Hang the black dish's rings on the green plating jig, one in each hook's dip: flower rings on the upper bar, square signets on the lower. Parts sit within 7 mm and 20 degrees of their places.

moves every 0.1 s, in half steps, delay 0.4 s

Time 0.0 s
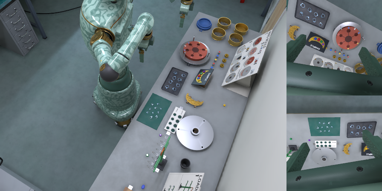C559 R508756470500600500527500596110e465732421 L564756536500600500527500596110e544716605

hold
B500498498
B501493492
R498500499 L498500499 B502486484
B502478476
B502471469
B503464462
B504458455
B504453449
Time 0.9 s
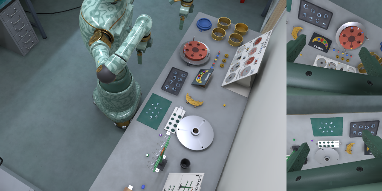C559 R505756465500600499530501595110e461732418 L563757529500600500530501595110e544716600

L498498496 B504449444
B504444440
B503441437
B503439434
B504439433
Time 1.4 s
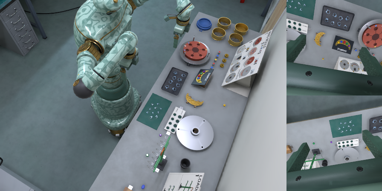C559 R482756433500600500547500588110e430732393 L551757485499600500546500589110e545716557

B504438433
B504438434
B504441436
B504444439
B503447443
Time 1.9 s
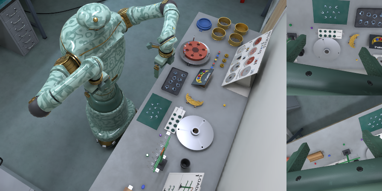C559 R448756401500600500564500577110e394732375 L527756437500600500564500577110e538716514

B503451448
B504457453
B504463459
B503469467
B502476474
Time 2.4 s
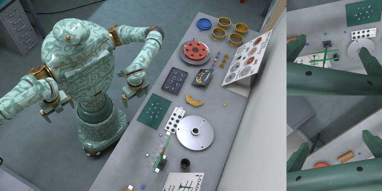C559 R407756375500600500580500561110e347732362 L491756394500600500580500561110e518716465

B501483482
B501491490
hold
hold
hold
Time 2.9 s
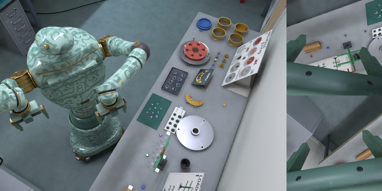C559 R381756365500600500587500550110e317732360 L467756373500600500587500550110e501716438

hold
hold
hold
hold
hold
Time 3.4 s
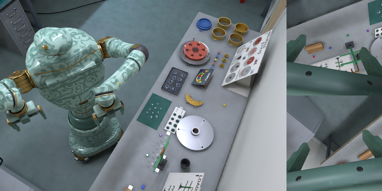C559 R379756365500600500587500549110e313732360 L465756372500600500587500549110e499716435

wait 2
E507500
E526498
E555496
E588493
E619491
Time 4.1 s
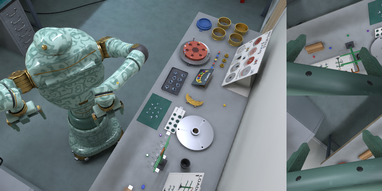C559 R379756365500600500587500549110e314732360 L465756372500600500587500549110e499716435

E642490
E656489
E660488
E654489
E637490
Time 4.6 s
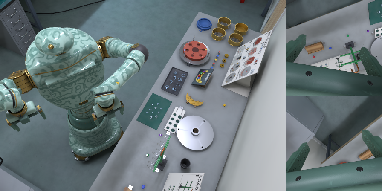C559 R379756365500600500587500549110e314732360 L465756372500600500587500549110e499716435

E611492
E578494
hold
hold
hold
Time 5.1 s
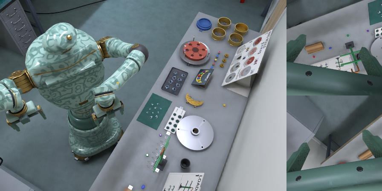C559 R379756365500600500587500549110e314732360 L465756372500600500587500549110e499716435

hold
hold
hold
hold
L514514513498512501460
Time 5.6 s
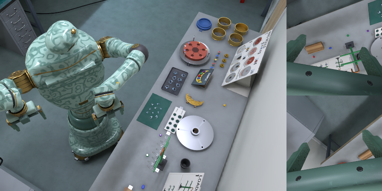C559 R379756365500600500587500549110e314732360 L465756372500600500587500549110e499716435

L532530526496528501460
L556550544494546502460
L570562557492560502461
L577568566493566504500
L580568569495568504500
L581568573497568503500
L582568577499568502500e555592584
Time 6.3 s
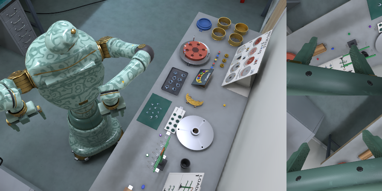C559 R379756365500600500587500549110e313732360 L473764378499600497596502527050e514726443

L581568579501566502500e544586589
L581570579501564504500
L581568579501564504500
L581568581501562504500
L579568581501560504500
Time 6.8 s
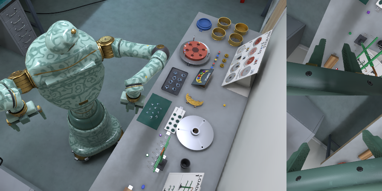C559 R379756365500600500587500549110e313732360 L492780395493600494596505472035e528745460

L577568582499560502500
L580568583499558502500
L580566585499556502500
L578564586499556504500
L579562588499554504500
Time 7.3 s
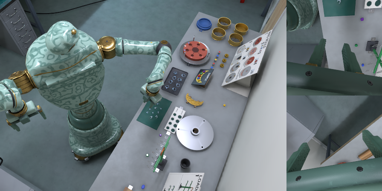C559 R379756365500600500587500549110e314732360 L515800417486599500562508422035e533763490

L579562590499554502500
L578562590499554502500
L574564591499552502500
L571566590499552502500
L569570589496552501500
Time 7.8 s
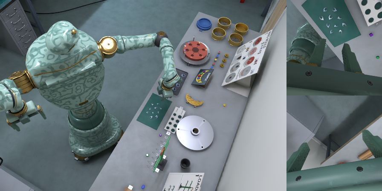C559 R379756365500600500587500549110e314732360 L534816437484599505521508403035e530764507

L564574586494552500500
L555570578492546500500
L545564564491540498500
L536552548493530498500
L527540536495524497500
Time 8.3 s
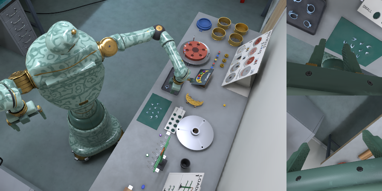C559 R379756365500600500587500549110e314732360 L553833461484598510475506403035e526761516

L514522519
L504506507498504499500
hold
hold
hold
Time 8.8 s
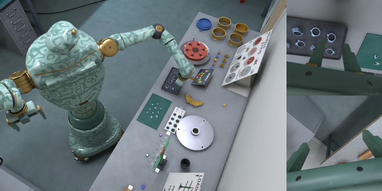C559 R379756365500600500587500549110e314732360 L564849477488599509445501416035e525761518

hold
L490518503500502500500
L483538507
L479550508
L484550509
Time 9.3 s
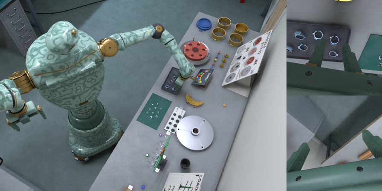C559 R379756365500600500587500549110e314732360 L565850478488599508444500417035e525761518

L488544508
L495532504
L496518501
hold
hold
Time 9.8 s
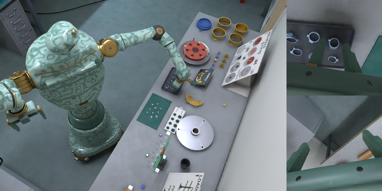C559 R379756365500600500587500549110e314732360 L561860479488599508443500418035e526763517

hold
L500498500500500500465
hold
hold
hold
L501488502
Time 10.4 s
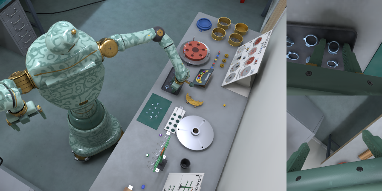C559 R379756365500600500587500549110e314732360 L560864479488599508443500418035e526765516

L501470502
L500456500
L498452501
L498462501
hold
L500496500
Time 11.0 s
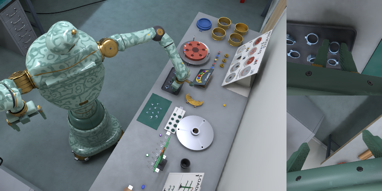C559 R379756365500600500587500549110e314732360 L561861480489599508443500418023e526763517

hold
L500498500
L498490492499500496500
L493476477495500491500
L485456454493500483500
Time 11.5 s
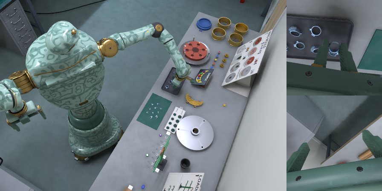C559 R379756365500600500587500549110e314732360 L561854480488599508443500418023e525760520

L476440430491498476500
L468438409487498470500
L464444396485498469500
L460458389485500469500
L457468383485500469500
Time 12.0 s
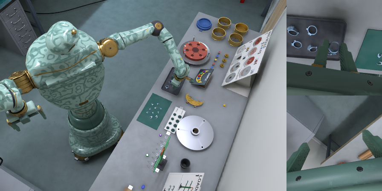C559 R379756365500600500587500549110e314732360 L559849475495600506443502418023e524757522

L455476380482498468500
L455480380481498468500
L455482380480500466500e522562423
L454482380478500467500
L454478380476498465500
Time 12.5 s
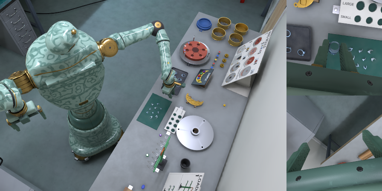C559 R379756365500600500587500549110e314732360 L550836448523597494445508417023e525759519

L452478383476498465500
L452472383476498465500
L450472383476498465500
L449472386475498463500
L445474387477498463500
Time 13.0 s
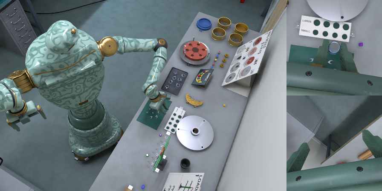C559 R379756365500600500587500549110e314732360 L538831417550584478449508414023e530775498

L446474389477496463500
L447476388475494463500
L449474388475494463500
L449472388475494463500e425506388
L454474395476494465500
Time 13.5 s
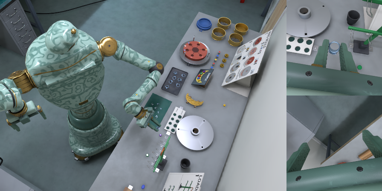C559 R379756365500600500587500549110e314732360 L526824386574558465453505412023e523793468

L463476407477494469500
L472480423483496476500
L479484441486498481500
L487490462492498488500
L498496484496500495500
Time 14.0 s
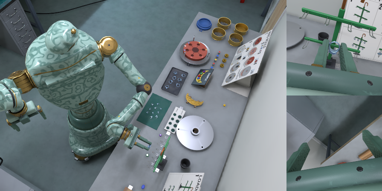C559 R379756365500600500587500549110e314732360 L512816357590522461461499408023e504798438

hold
hold
L502502501
L507500494
L514494482497500503500
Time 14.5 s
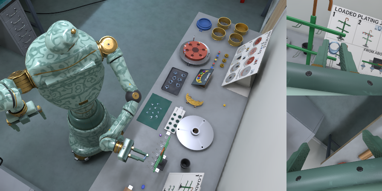C559 R379756365500600500587500549110e314732360 L507812343593504463463495407023e491796426

L520492476497500505500
L523498479
L523506485
L521508488
L518510491498500501500
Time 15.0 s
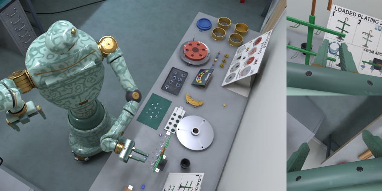C559 R379756365500600500587500549110e314732360 L509812341593505462463493407023e491793424

L513512494
L508510498
hold
hold
hold
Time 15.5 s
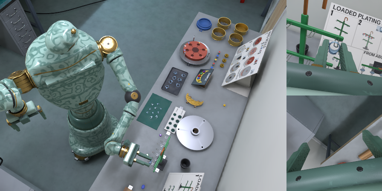C559 R379756365500600500587500549110e314732360 L514813337593505463463492407023e490792423

L502506501502500501512
hold
hold
hold
L489496505
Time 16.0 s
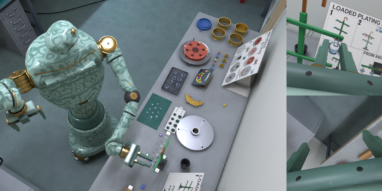C559 R379756365500600500587500549110e314732360 L515814336592505462462492408026e490792423

L470496513
L461502530492502508500e513518517
L465510552478506519500e537530542
L482516576464510533500
L498520594451510547500
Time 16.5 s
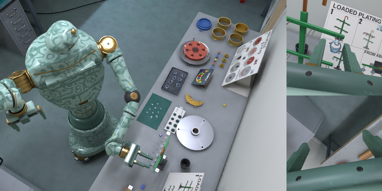C559 R379756365500600500587500549110e314732360 L514815337592505462463493408035e490792423

L511522605445508557500
L520522609445502561500e570532624
L531522610448496565500e563518628
L539522608452492566500e558504631
L545522608456486564500e550492631
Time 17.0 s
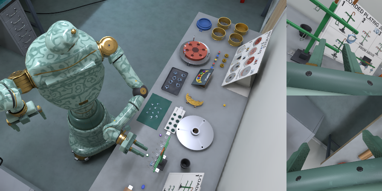C559 R379756365500600500587500549110e314732360 L508818354586519452463457418035e501801437

L551522606458478566500e545476631
L555522605463472569500
L555522605465466568500
L553522606469460567500
L549522607473454566500
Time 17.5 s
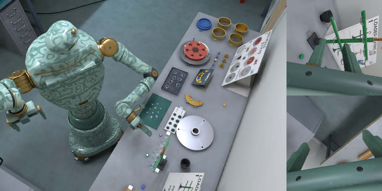C559 R379756365500600500587500549110e314732360 L518825385570543444513414450035e519803477

L545520608477448565500
L541520607480442562500
L537518608483436559500
L535514611484430554500
L534510613487428549500
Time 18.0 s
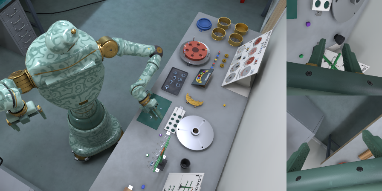C559 R379756365500600500587500549110e313732360 L530830410558565451568428485035e525790501

L532510614490426544500
L531510616491422540500e477396523
L533510615491420536500
L534510613492420531500
L531514610494418529500
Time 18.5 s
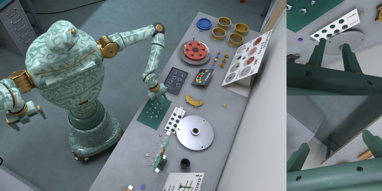C559 R379756365500600500587500549110e314732360 L539834438545584470585470542035e526759518

L530522606494416524500
L529530602493416521500
L527538594493414519500
L522548585495412518500
L514552571496418516500
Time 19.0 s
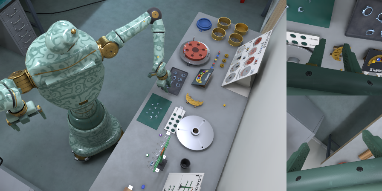C559 R379756365500600500587500549110e314732360 L547838466532594491539496592035e519736523

L510550557497430511500
L506542544498444507500
L503536534500454506500
L502524522501470504500
L501512510502486501500
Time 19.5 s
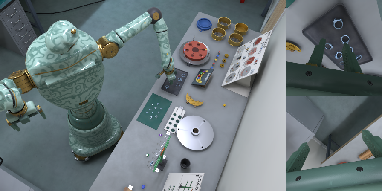C559 R379756365500600500587500549110e314732360 L553850488517598505465502594035e519736523

hold
hold
hold
L502506501498512501500
L503514503498524501500
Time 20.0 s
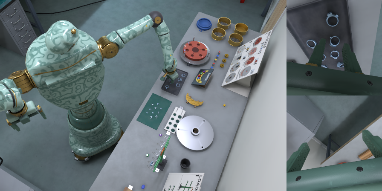C559 R379756365500600500587500549110e314732360 L553856495511599509439499579035e521742522

L504524505500526500500
L504530505500520500500
L504528505500512500500
L503522503
L501512502
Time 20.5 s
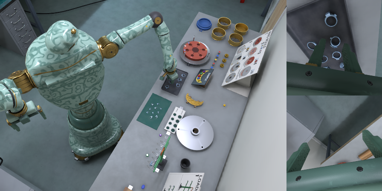C559 R379756365500600500587500549110e314732360 L554858495512599507448500585035e521743522

hold
hold
L500498500
L500498500500500500465
hold
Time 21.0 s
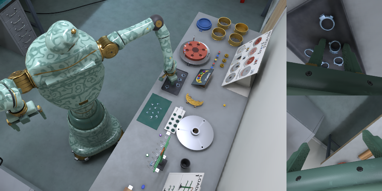C559 R379756365500600500587500549110e314732360 L555864496512599507454500589035e523748522

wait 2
L500496500
L500480500
L500462500
L498452501
L498454501
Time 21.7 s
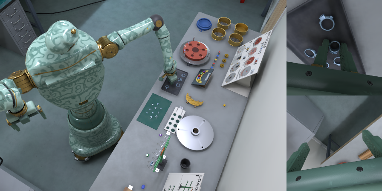C559 R379756365500600500587500549110e314732360 L555864496512599507454500589024e523748522

L500472500
L500490500
hold
hold
L499486488501516498500
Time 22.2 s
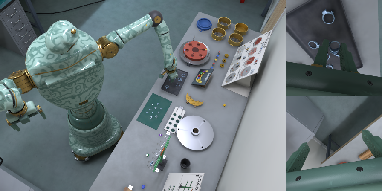C559 R379756365500600500587500549110e314732360 L554855496512599507454500589023e521740522

L496470472500536494500e490486509
L490454451504560491500
L485448433505578488500
L483448419508586483500
L478454408507588481500
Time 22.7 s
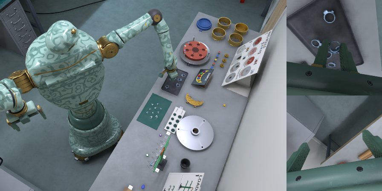C559 R379756365500600500587500549110e314732360 L555852494514599506461500592023e520738523

L474466401509586479500
L472476396510584476500
L471484392511580472500
L470488388512578470500
L470490386515576465500
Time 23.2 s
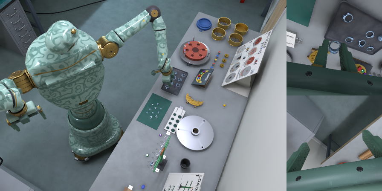C559 R379756365500600500587500549110e314732360 L550840474529596496531495595023e518733524

L470488386516574462500
L468484388518572460500
L467482391520570455500
L468478393525568449500e500634442
L464474396528566446500
